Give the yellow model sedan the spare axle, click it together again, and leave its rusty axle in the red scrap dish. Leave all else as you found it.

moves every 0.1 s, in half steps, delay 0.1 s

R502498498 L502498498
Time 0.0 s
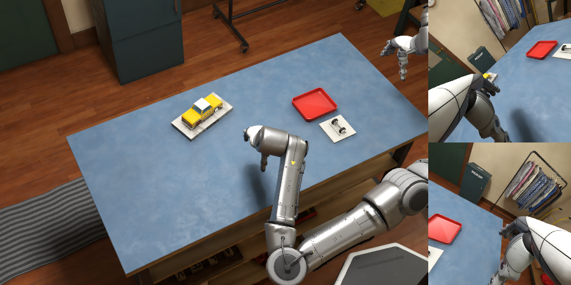C554 R652813552500600500478500597104t509490633i525612635m507613635r489613631e744766543 L535838480500600500522500403104t509510633i525388635m507387635r489387631e544821374

B500502501
B499508502
B499516504
B498523507
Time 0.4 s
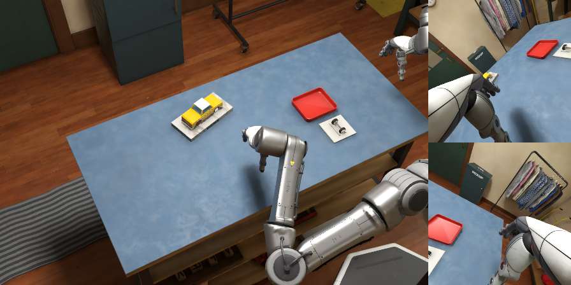C554 R649813551500600500477500597104t509490633i525612635m507613635r489613631e739766543 L532838478500600500523500403104t509510633i525388635m507387635r489387631e540821372

B497530509
B496538511
B496544513
B496549515
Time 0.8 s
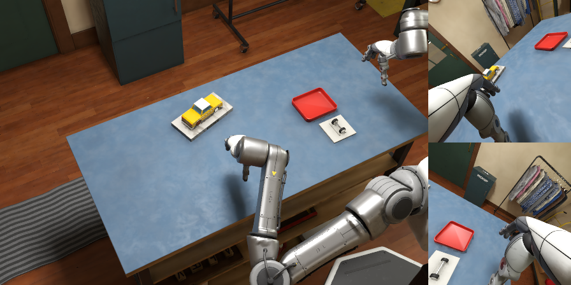C554 R629813544500600500474500596104t509490633i525612635m507613635r489613631e720766539 L514838468500600500526500403104t509510633i525388635m507387635r489387631e527821362

B495554516
B494558517
B494561518
B494563518
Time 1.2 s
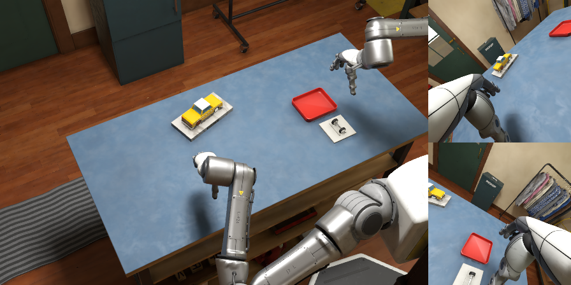C554 R598813533500600500469500595104t509490633i525612635m507613635r489613631e690766533 L488838450500600500531500405104t509510633i525388635m507387635r489387631e506821345

B494564519
B494564519
B494563519
B494561518
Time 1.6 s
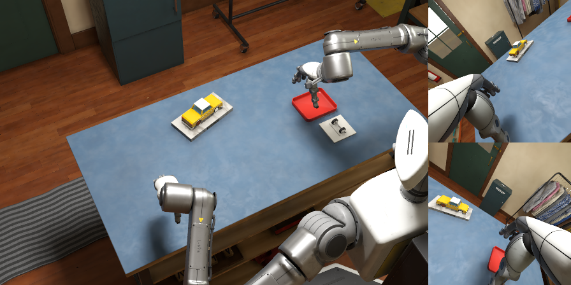C554 R565813519500600500463500593104t509490633i525612635m507613635r489613631e657766523 L459838430500600500536500407104t509510633i525388635m507387635r489387631e484821326

B495558517
B495554516
B495550515
B496544513
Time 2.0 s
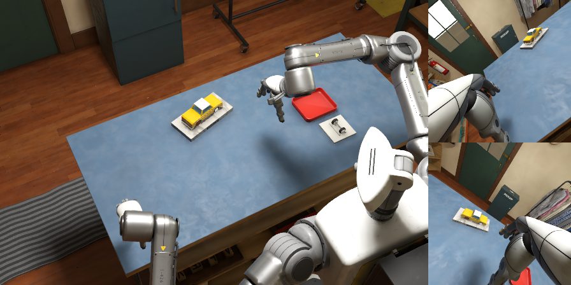C554 R537813504500600500459500591104t509490633i525612635m507613635r489613631e629766514 L436838411500600500541500409104t509510633i525388635m507387635r489387631e466821308

B497538511
B497531509
B498523507
B499516505
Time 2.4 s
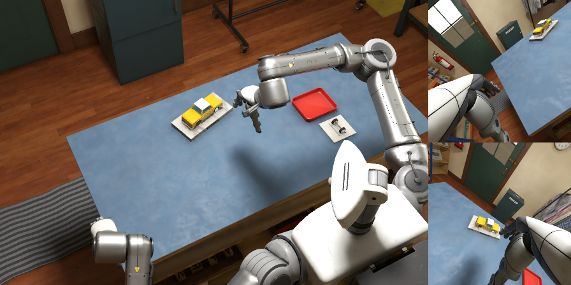C554 R521813496500600500456500590104t509490633i525612635m507613635r489613631e613766508 L423838399500600500544500410104t509510633i525388635m507387635r489387631e456821298

B499508502
hold
hold
hold
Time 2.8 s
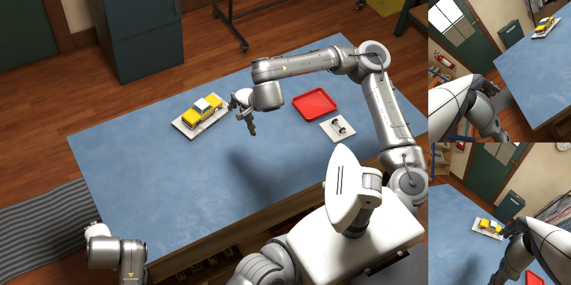C554 R520813495500600500456500590104t509490633i525612635m507613635r489613631e611766507 L422838398500600500544500410104t509510633i525388635m507387635r489387631e454821296

hold
hold
R502498498 L502498498
Rr499489501
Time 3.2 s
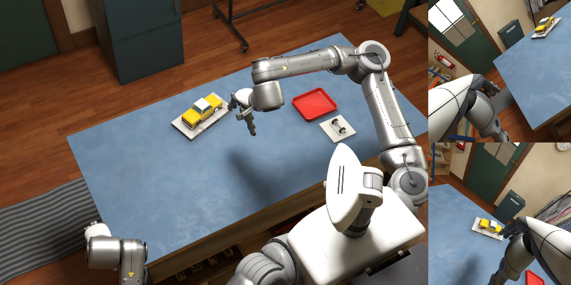C554 R519813494500600500456500590104t509490633i525612635m507613635r489613631e611766507 L421838397500600500544500410104t509510633i525388635m507387635r489387631e454821296

Rr499455493
Ri501500500r500436468
Rr501445443
Rr502474449
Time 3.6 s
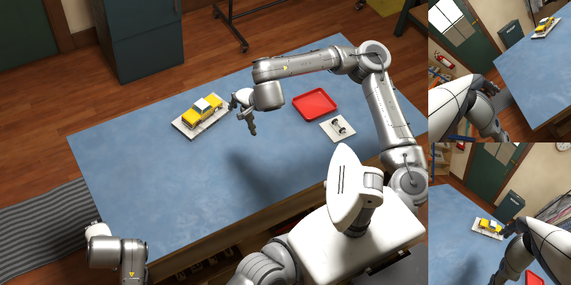C554 R519813495500600500456500590104t509490633i526612635m507613635r488548601e611766507 L422838398500600500544500410104t509510633i525388635m507387635r489387631e454821296

hold
Rr500500492
Rr500500497
hold
Lr499511501
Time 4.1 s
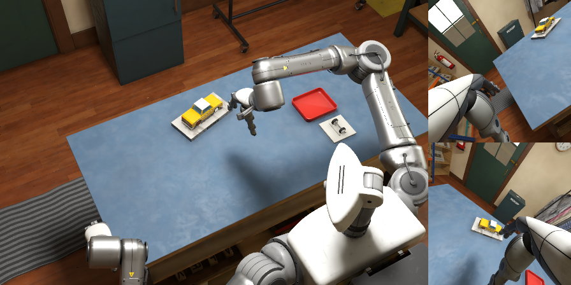C554 R519813495500600500456500590104t509490633i526612635m507613635r489543571e611766507 L422838398500600500544500410104t509510633i525388635m507387635r489387631e454821296

Lr499545493
Li501500500r500564468
Lr501555443
Lr502526449
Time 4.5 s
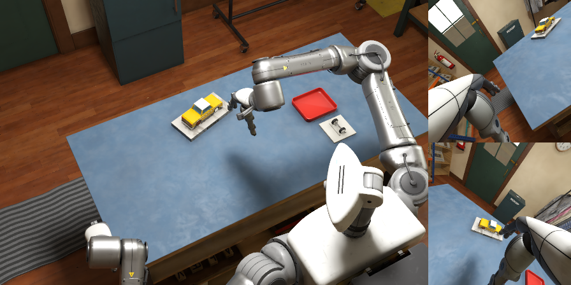C554 R519813495500600500456500590104t509490633i526612635m507613635r489543571e611766507 L422838398500600500544500410104t509510633i526388635m507387635r488452601e454821296

hold
Lr500500492
Lr500500497
R497504510500498500500
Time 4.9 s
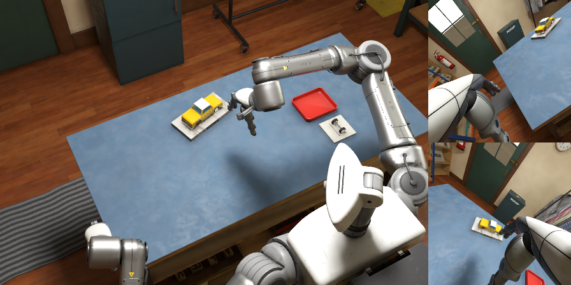C554 R519813495500600500456500590104t509490633i526612635m507613635r489543571e611766507 L422838398500600500544500410104t509510633i526388635m507387635r489457572e454821296

R487512525500496500500
R477520544500494500500
R468528559500490502500
R461534570500488502500
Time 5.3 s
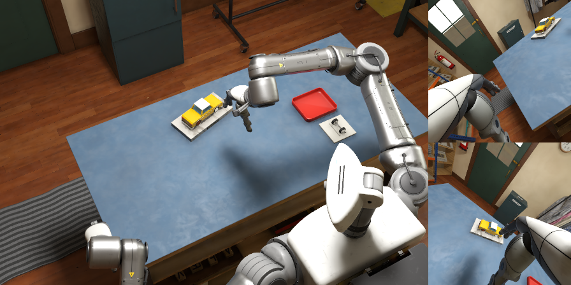C554 R514818503501600500451501587104t509490633i526612635m507613635r489543571e610770508 L422838398500600500544500410104t509510633i526388635m507387635r489457571e454821296

R458538576502486502500
R456538578502486502500
R456538580502486502500
R456538580502486502500
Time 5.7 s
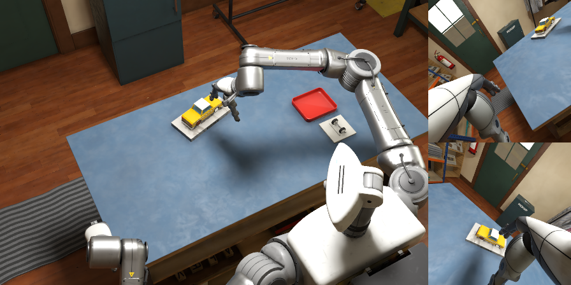C554 R504826521501600500442501582104t509490633i526612635m507613635r489543571e606778509 L422838398500600500544500410104t509510633i526388635m507387635r489457571e455821296

R456538580502486504500
R456540580502488504500
R456544578502488504500
R461548570502488502500
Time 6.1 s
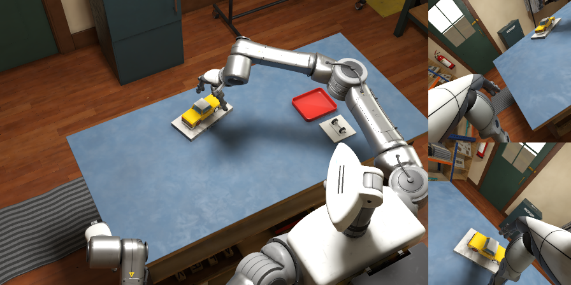C554 R493837540501600499434502575104t509490633i526612635m506613635r489543571e597787507 L422838398500600500544500410104t509510633i526388635m507387635r489457571e455821296

R468554559502492502500
R478552542
R490546523
R497530508
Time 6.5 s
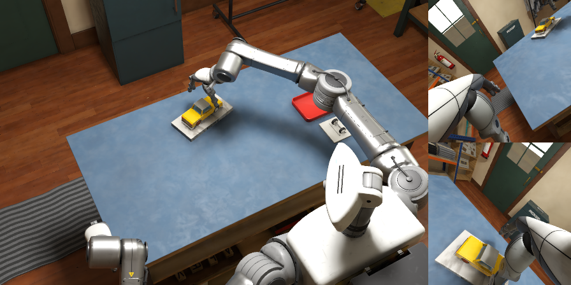C554 R488847548501600499432502573104t509490633i526612635m507613635r489543571e589795505 L422838398500600500544500410104t509510633i526388635m507387635r489457571e455821296

hold
R502500498502500502500
hold
hold
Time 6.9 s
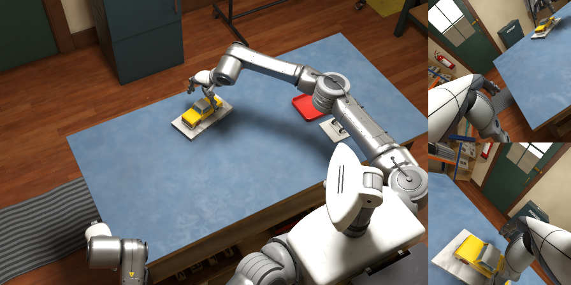C554 R488849548500600500432500573104t509490633i526612635m507613635r489543571e589796505 L422838398500600500544500410104t509510633i526388635m507387635r489457571e455821296

hold
hold
R504496498
R506494497
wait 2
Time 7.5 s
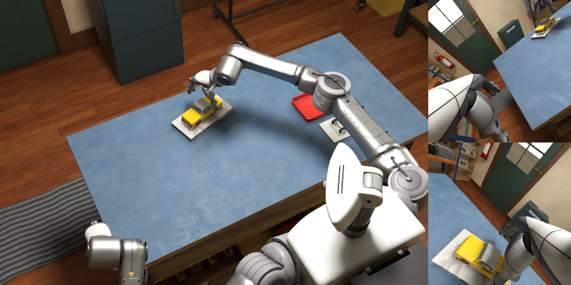C554 R488848548500600500432500573104t509490633i526612635m507613635r489543571e590795505 L422838398500600500544500410104t509510633i526388635m507387635r489457571e455821296

hold
R500514498t501504501i500497501m500498500
R498530498500498500500t501507501i500494501m500494500
R500542498t502510500i500491500m500491500
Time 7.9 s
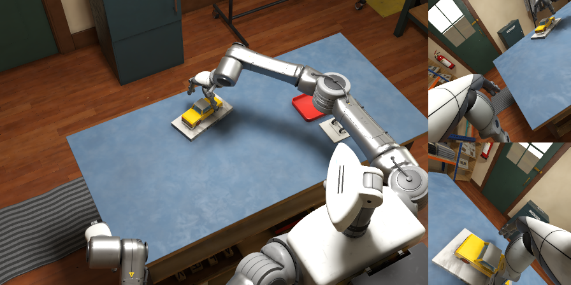C554 R488852548500600500431500573100t509494634i526609636m506611635r489543571e589797505 L422838397500600500544500410104t509510633i526388635m507387635r489457571e455821296

R500546498t502510500i500490500m500490500
R500540496t502510500i500491499m500489500
R502530498t502510500i500491500m500489500
R504518498t502511500i500490500m500489500
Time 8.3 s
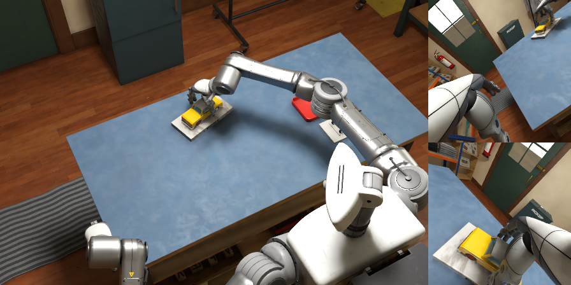C554 R487861548500600500431500572075t511506634i526597635m506597635r489543571e588802504 L422838398500600500544500410104t509510633i526388635m507387635r489457571e455821296

R502510498t502511500i500489500m500489500
Rt502510500i500489500m500489500
Rt502510500i500489500m500489500
Rt500499500i500499500m501500500
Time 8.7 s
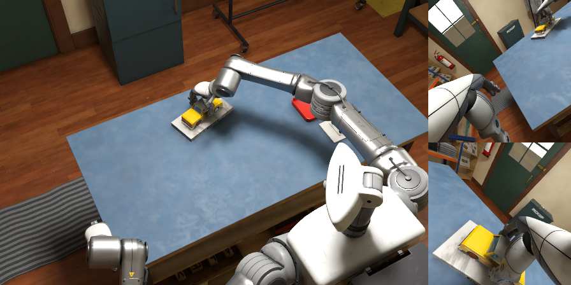C554 R487862548500600500431500572056t513514634i526586636m507586636r489543571e588803504 L422838398500600500544500410104t509510633i526388635m507387635r489457571e455821296

Rt501515498i499493499m500493498r500501499
Rt503532493i498485497m500486495r500500497
Rt504544487i498478496m499479494
R504494498t504543487r500500497
R504490498t505544486i498476495m499477493r500500497
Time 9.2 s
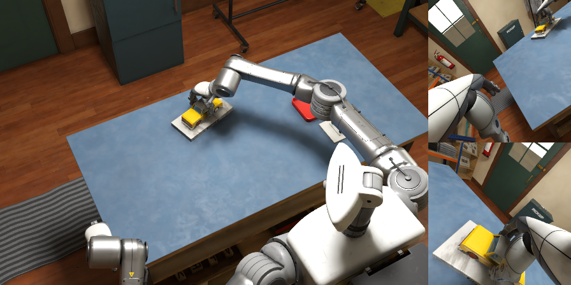C554 R487862548500600500431500572053t513517634i526586635m507586635r489543568e588803504 L422838398500600500544500410104t509510633i526388635m507387635r489457571e455821296

R502488498t504544486r500500497
R502484498t504544486r500500497
R502480498t504544486r500501497
R504484498t504544486r500501497
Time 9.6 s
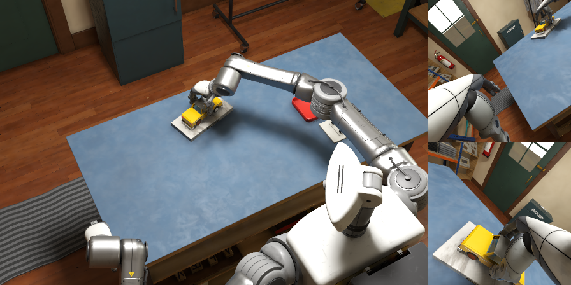C554 R487860548500600500431500572053t513517634i526585635m507585635r489544564e588802504 L422838397500600500544500410104t509510633i526388635m507387635r489457571e455821296

Rt504544486r500501497
Rt504544486
Rt504544486r500501498
Rt504544486
R502492498t504544486r500502499 L504498502t500497501i500502501m500502500
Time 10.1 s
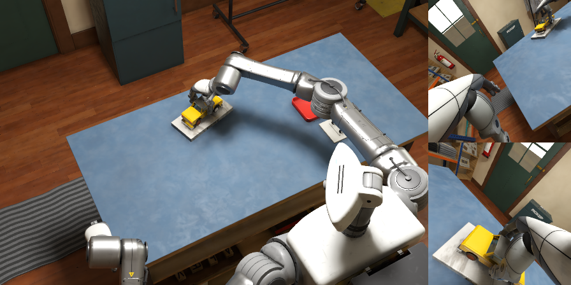C554 R487859548500600500431500572053t513517634i526585635m507585635r489545561e588801504 L422838398500600500544500410104t509510633i526388635m507387635r489457571e455821296

R502474498t504544486 L512498519t500496501m500501500
R504452498t504544486 L522498542500498500500t500488503i500506502m500505501r500500498
R510438497t504544486 L531500568500496500500t500499500i500501500m500502500r501500500
R521438494t504544486e519476510 L540500584502494502500t500496501m500503500
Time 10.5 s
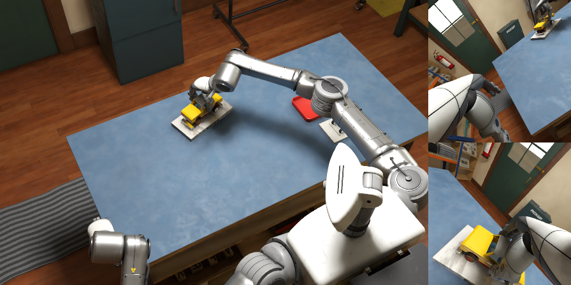C554 R488853548500600500431500572053t513517634i526585635m507585635r489547560e590797505 L424838404501600499545499411096t510503635i526392636m506390636r489457570e449817301

R550452487t504544486 L545500595502494502500t499489501i499503500m500506500r500499498
R574474481t504544486 L548500599502494500500t500503499i500496499m501500500r500500501
R582490480t504544486 L543498589t499500500i500495499m500502500r499500500
R581500478t504544486 L537498574504496500500t499510498m500496500r500500502
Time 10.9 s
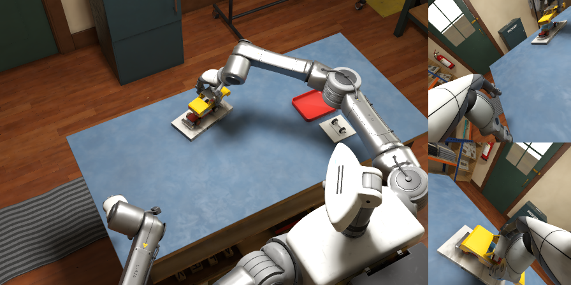C554 R499844545500600501431499573053t513517634i526585635m507585635r489547560e605793510 L434839425500600499549499413089t510500635i525395637m507394636r490456570e438800317

R575502477t504544486 L532500566504496500500e471440567
R570504479t504544486 L528500561504496500500e472490578
R568506481t504544486 L528498561502496500500e468542581
R566506483t504544486 L530498563502496500500
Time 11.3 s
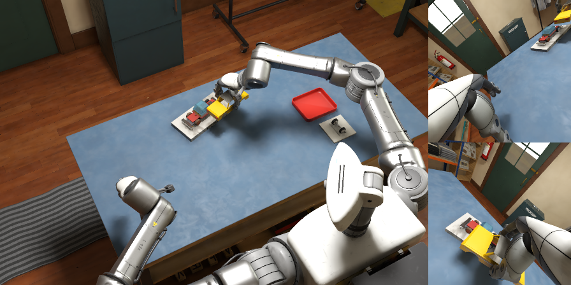C554 R514845540500600501431499572053t513517634i526585635m507585635r489547560e621793512 L440840439499600499552500414099t509507634i525391636m507391636r489456571e432796332

R578508480t504544486 L535500576502496500500
R595514475t504544486 L543502591502494500500
R599532474t504544486 L550500600502494500500
R591550477t504544486 L550498602502496502500
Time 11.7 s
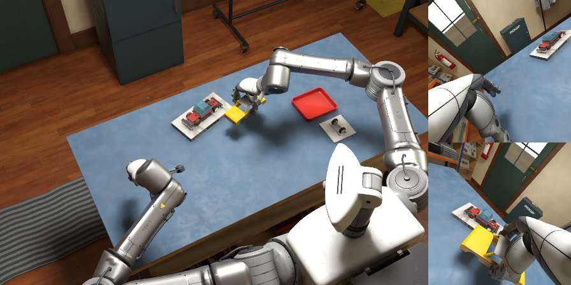C554 R532848536500600501431499573053t513517634i526585635m507585635r489547560e640793512 L447840457500600500555500417100t509507634i525391636m507391636r489456571e428813360

R564568482t504544486 L548500601502496502500
R535578490t504544486 L546502599502494500500
R515568493t504544486 L544504599502494500500
R504548496t504544486 L544502599502494502500
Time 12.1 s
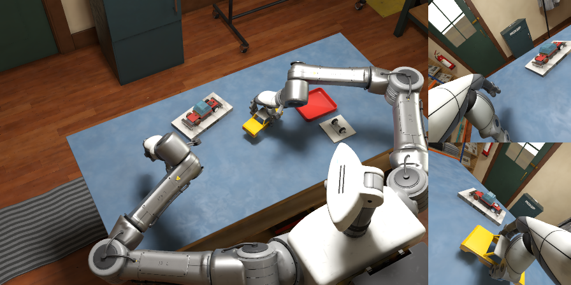C554 R543864533500600500431500572053t513517634i526585635m507585635r489547560e648800510 L458841480500600500559500419100t509507634i525391636m507391636r489456571e432820388

R502530498t504544486 L544502599502494500500
R504522498t504544486 L544502597502494500500
R502510496t504544486 L544502597502494502500
Rt504544486 L544502599504494500500e557494594
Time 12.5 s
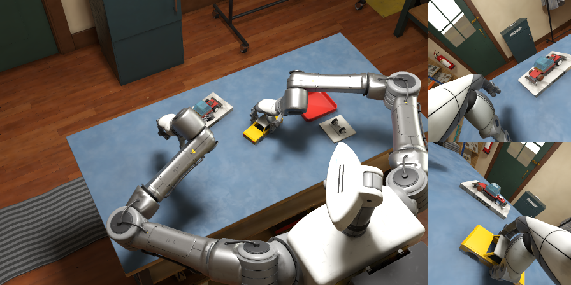C554 R544871533500600500431500572053t513517634i526585635m507585635r489547560e647803510 L468842502499600500562500422100t509507634i525391636m507391636r489456571e443821412

R500498498t504544486 L544502599504494500500e559490588
R500498498t504544486 L542504597504494500500e564488585
Rt504544486 L542506599504494500500
Rt503544486 L540504599504494500500
